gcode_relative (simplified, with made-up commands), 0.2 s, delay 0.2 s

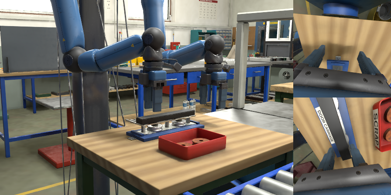R 412 -45 978, 0 0 -100, 99 -13 0, 46. L 423 241 959, 0 -1 -100, 99 -10 0, 94. Base. Camera 1235 -698 1191, -78 60 -17, 61 80 0

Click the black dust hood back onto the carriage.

T1 G91 G1 X0.7 Y-27.2 Z1.5 A0.0 B0.3 C-4.6 S94.0
